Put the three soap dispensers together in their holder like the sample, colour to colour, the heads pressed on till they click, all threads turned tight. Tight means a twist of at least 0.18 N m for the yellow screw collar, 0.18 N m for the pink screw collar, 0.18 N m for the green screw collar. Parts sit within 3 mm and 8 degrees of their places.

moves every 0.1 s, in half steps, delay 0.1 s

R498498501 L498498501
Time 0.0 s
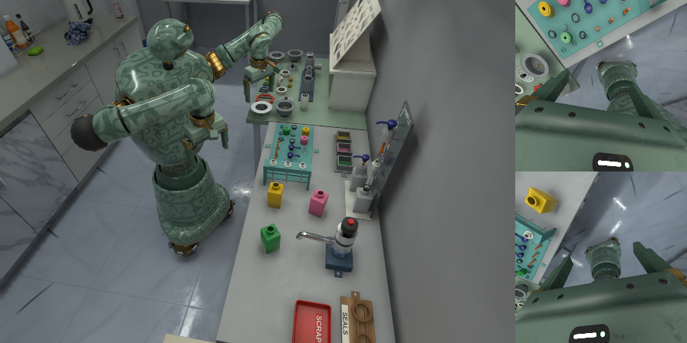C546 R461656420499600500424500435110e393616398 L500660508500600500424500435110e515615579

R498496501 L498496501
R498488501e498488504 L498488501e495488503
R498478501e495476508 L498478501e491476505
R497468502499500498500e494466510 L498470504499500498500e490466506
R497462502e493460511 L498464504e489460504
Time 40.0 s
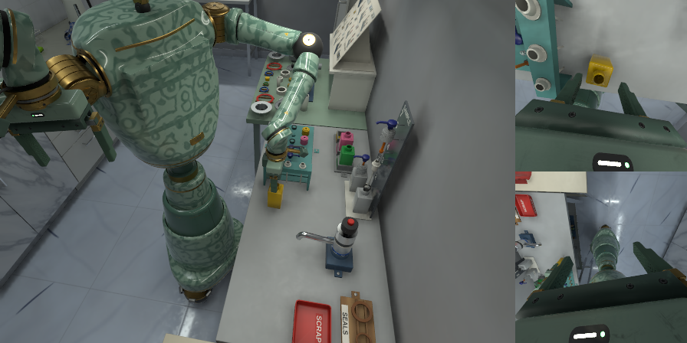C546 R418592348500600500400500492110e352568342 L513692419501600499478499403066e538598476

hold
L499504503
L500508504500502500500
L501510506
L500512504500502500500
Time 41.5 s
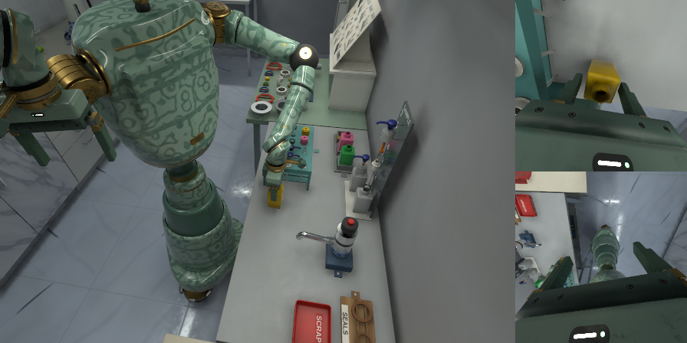C546 R418592348500600500400500492110e352568342 L513705420501600498476499403059e536606475

hold
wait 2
L498486501
L498468501
L501442502
L505418504
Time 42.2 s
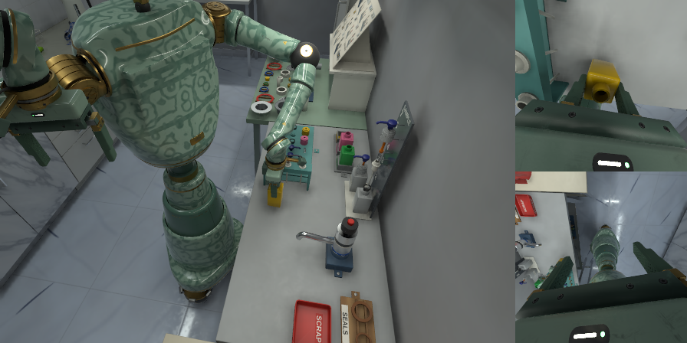C546 R418592348500600500400500492110e352568342 L513703420501600498476498403049e537604475

L512404512501498502500
L520402521
L529406534
L540414544
L549424555
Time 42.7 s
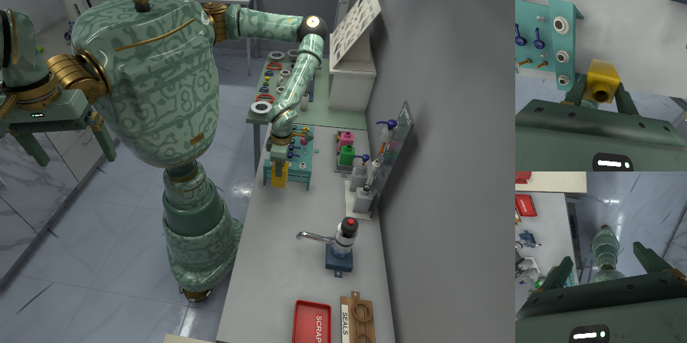C546 R418592348500600500400500492110e352568342 L516679424501600498477498403049e542587485

L556436562501498502500
L562448568
L566458572
L571468576502498499500
L572476578
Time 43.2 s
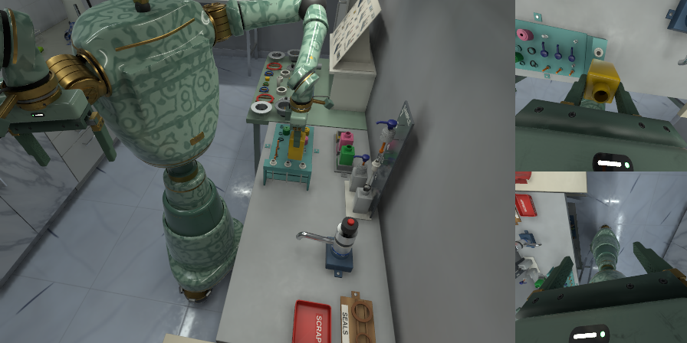C546 R418592348500600500400500492110e352568342 L533660442501600498478498403049e543577510

L572484578501498502500
L572490578501496502500
L573496580
L573502580502498499500
L572508578
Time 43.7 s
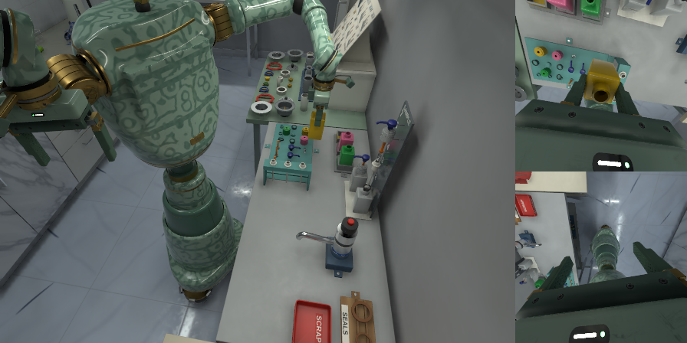C546 R418592348500600500400500492110e352568342 L554656463501600498480498402049e537580533

L572514578500498500500
L569520577e486512532
L569524577502498499500e491508520
L570530575e493510511
L566536572502498499500
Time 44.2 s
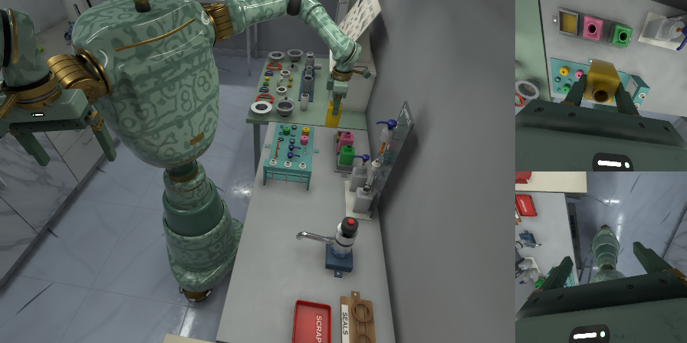C546 R418592348500600500400500492110e352568342 L574660485500600498481498402049e533584542

L565544570
L563552567
L556562559499498498500
L548572553
L536580537
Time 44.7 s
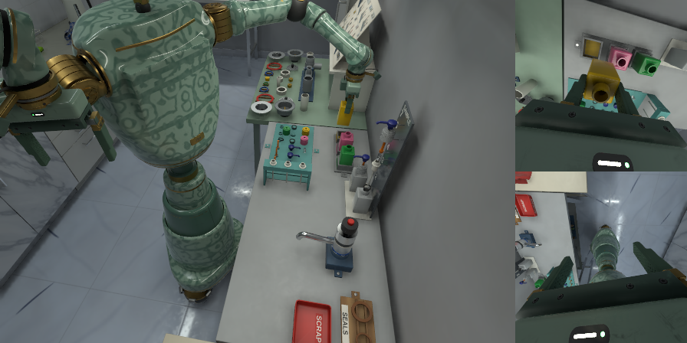C546 R418592348500600500400500492110e352568342 L591674503500600498483498402049e534589540

L522580522
L511562510
L504540502
L499518498
L497504499
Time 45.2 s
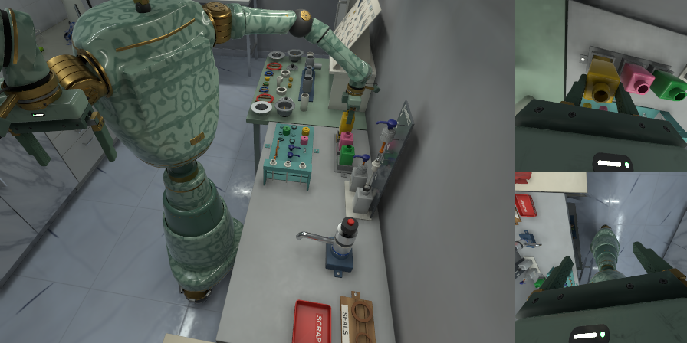C546 R418592348500600500400500492110e352568342 L597692509501600498483498401049e538599531

hold
hold
L502510499
L503522498
L502532499
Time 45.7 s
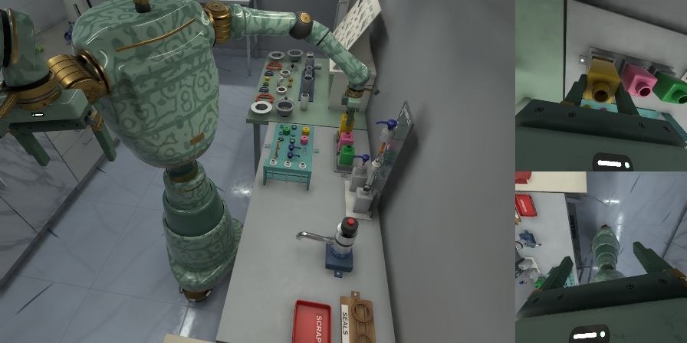C546 R418592348500600500400500492110e352568342 L597694509501600498483498401049e538600530

L501538502502500499500
L500534500
L500524500
L500512500
hold
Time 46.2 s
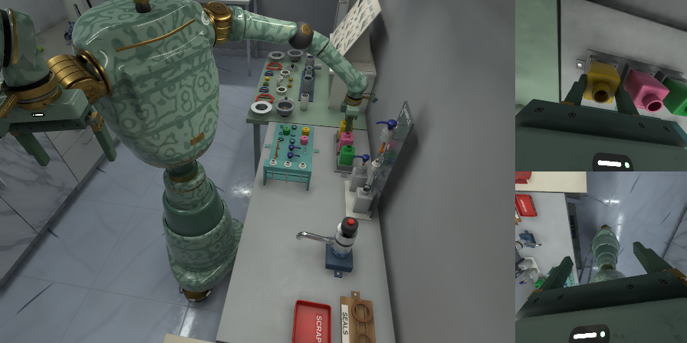C546 R418592348500600500400500492110e352568342 L597703509501600498483499401049e538607524

hold
hold
L500500500500500500517
hold
hold
hold
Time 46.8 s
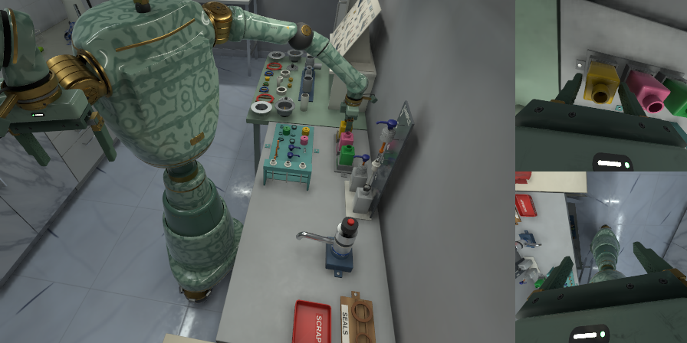C546 R418592348500600500400500492110e352568342 L597703509501600498483499401066e538608524

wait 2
L500484500e503482505
L498464501e504468519
L496438500e498450536
L487422505e492444553
L450450521499500503500
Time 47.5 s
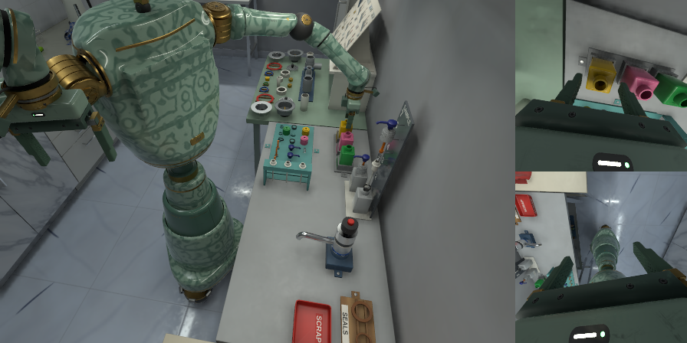C546 R418592348500600500400500492110e352568342 L597693509502600498483499401066e538601528

L413490533499500503469
L398514540
L395524539500500500500
L397532538
L399536537
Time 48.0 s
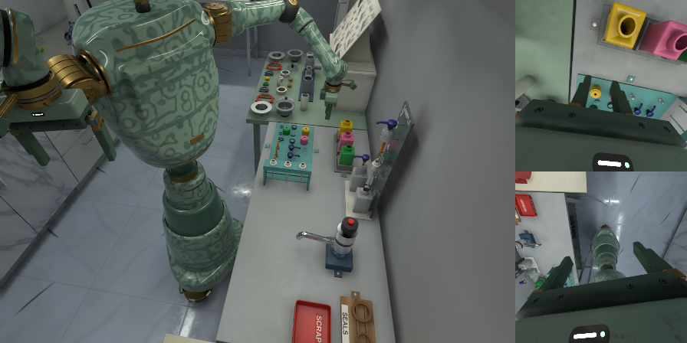C546 R418592348500600500400500492110e352568342 L573693518502600498483499401035e527593551

L400538539
L404540539
L410542537
L421544531
L447538520500500500500
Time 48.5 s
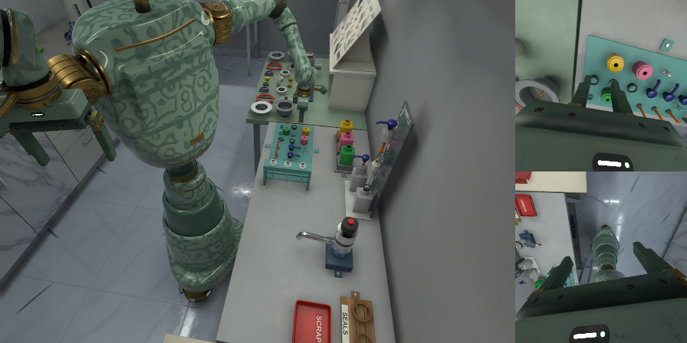C546 R418592348500600500400500492110e352568342 L549703527501600498483499401035e516593562

L472528512
L489516504
hold
hold
hold
L501502502500486500500
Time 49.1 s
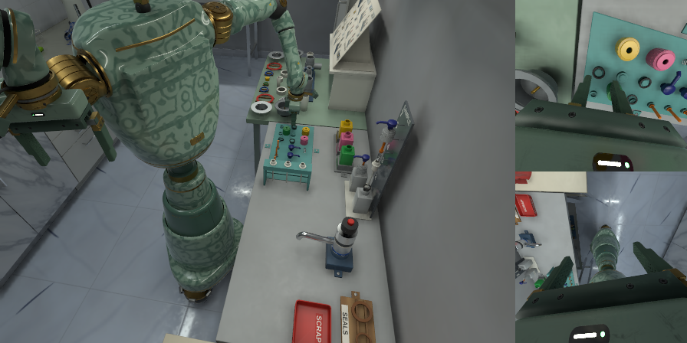C546 R418592348500600500400500492110e352568342 L541710530501600498483498401035e516593562

L502506503500470500500
L501506502500466500500
L503506501500466500500
L504508502500464500500
L501508502500464500500
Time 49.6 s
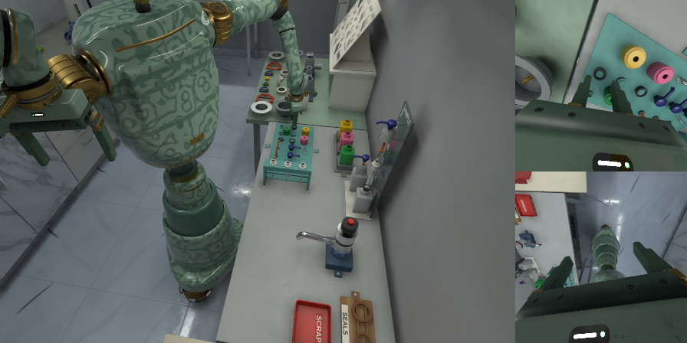C546 R418592348500600500400500492110e352568342 L541711531501600498508498400035e517594561

L501506502500466500500
L501506502500466500500
L501506502500466500500
L504506502500466500500
L503508501499466498500
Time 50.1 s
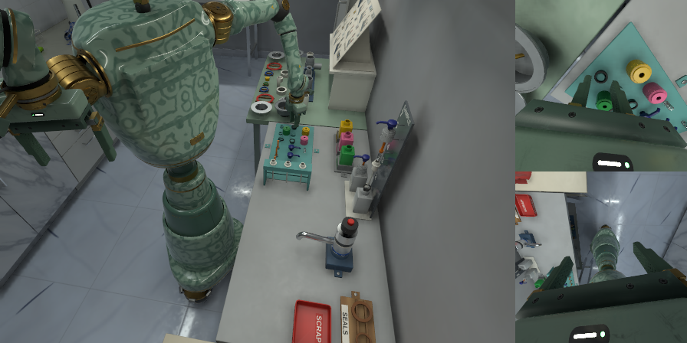C546 R418592348500600500400500492110e352568342 L542713531501600499541498409035e519595560

L501508502499466498500
L500506504500466500500
L501506502500468500500
L502510499500480500500
L500514500e503510493
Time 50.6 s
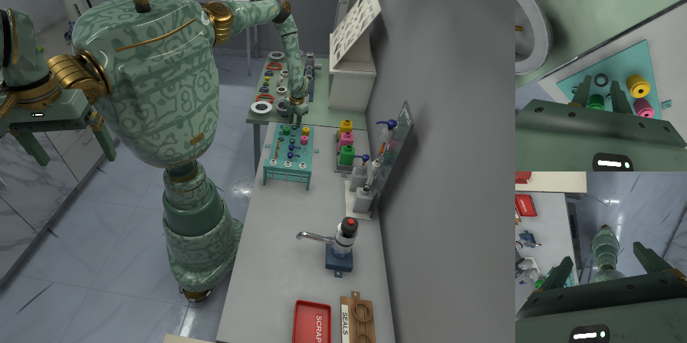C546 R418592348500600500400500492110e352568342 L542716532501600498568498427035e520596558

L499510503e499510498
hold
L500500500
hold
L500500500500500500487
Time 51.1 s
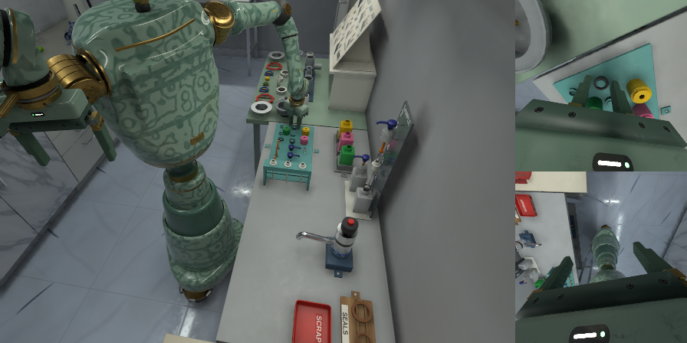C546 R418592348500600500400500492110e352568342 L542718532501600498570498429035e520598557

hold
hold
hold
hold
hold
L500486500
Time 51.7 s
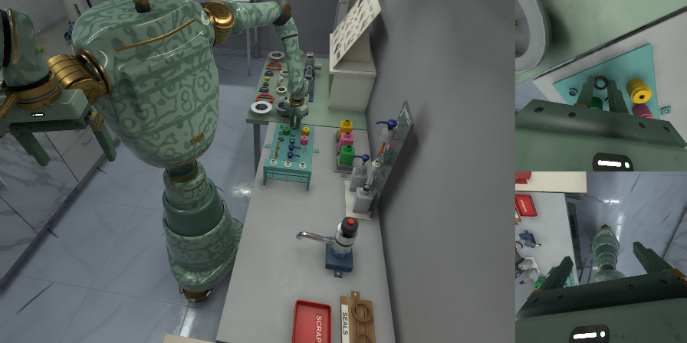C546 R418592348500600500400500492110e352568342 L542718532501600498570498429025e520598557

L503472498
L520458490
L543450482
L562448472
L577450468
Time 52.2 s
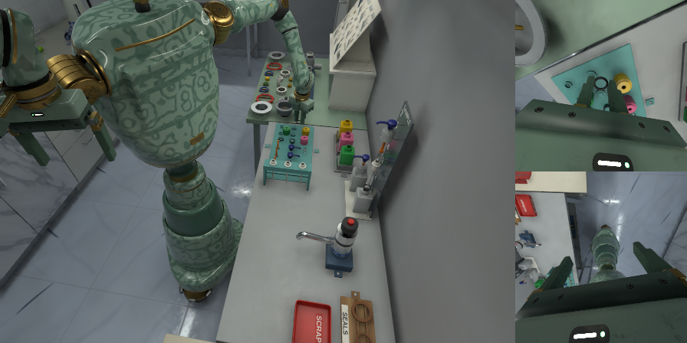C546 R418592348500600500400500492110e352568342 L549708529501600498570498429025e518594560

L582456465
L583460464
L585462463
L586464465
L588468464500500500500e537512450
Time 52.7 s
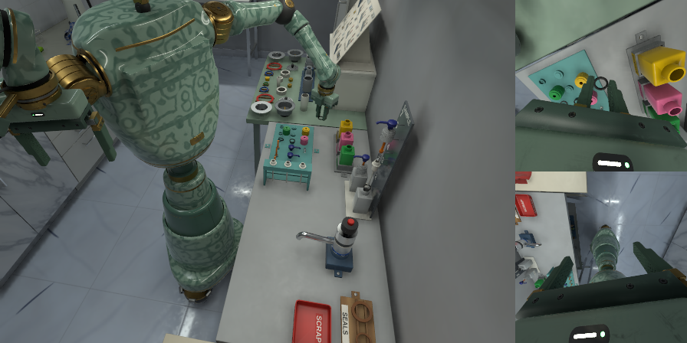C546 R418592348500600500400500492110e352568342 L572696519501600498570498428025e524596554

L586470465e541510440
L583474467e540508434
L573482470e532516437
L552494478e522516447
L528504488
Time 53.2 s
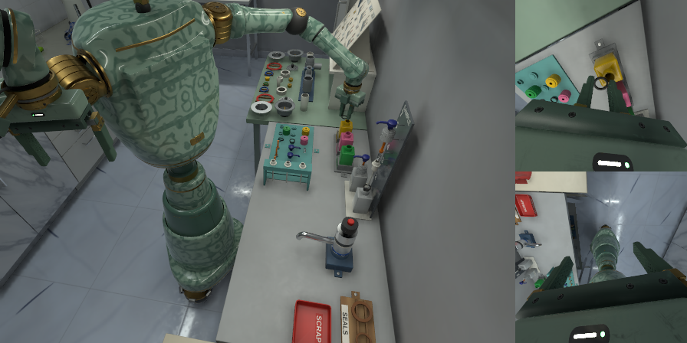C546 R418592348500600500400500492110e352568342 L594689510500600498570498428025e534599538

L513502495
hold
L501500502
hold
hold
hold
